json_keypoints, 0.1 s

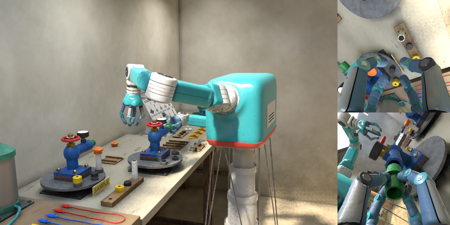R 419 -59 159, -8 100 1, -26 -2 -96, 21, tips 0 -16 123, 17 0 123, 0 19 123, -17 0 123. L 387 378 275, 14 0 -99, -94 -31 -13, 31, tips 0 22 123, 22 0 123, 0 -23 123, -23 0 123. Base. Camera -429 1678 605, 43 -88 -19, -90 -44 -2
{"right": {"points": [429.5, -178.8, 158.2, 424.7, -58.9, 178.7, 413.9, -59.5, 139.3], "thumb": [0.0, -15.7, 122.7], "index": [17.0, 0.0, 122.8], "middle": [0.0, 18.6, 122.8], "ring": [-17.4, 0.0, 122.7]}, "left": {"points": [370.7, 378.1, 394.3, 362.8, 370.2, 272.1, 411.3, 385.9, 278.7], "thumb": [0.0, 22.1, 123.1], "index": [22.4, 0.0, 123.3], "middle": [0.0, -22.7, 123.2], "ring": [-22.8, 0.0, 123.0]}, "base": [0.0, 0.0, 0.000]}

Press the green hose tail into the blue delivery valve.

{"right": {"points": [430.1, -177.8, 158.2, 423.2, -58.0, 171.2, 416.4, -58.5, 146.1], "thumb": [0.0, 13.2, 100.8], "index": [-23.0, 2.0, 87.8], "middle": [0.0, -22.3, 86.8], "ring": [21.6, 2.0, 87.7]}, "left": {"points": [370.5, 378.1, 394.2, 362.6, 370.3, 272.0, 411.1, 386.0, 278.6], "thumb": [0.0, 21.8, 123.4], "index": [22.3, 0.0, 122.6], "middle": [0.0, -22.8, 123.2], "ring": [-22.7, 0.0, 123.0]}, "base": [0.1, 0.0, 0.000]}
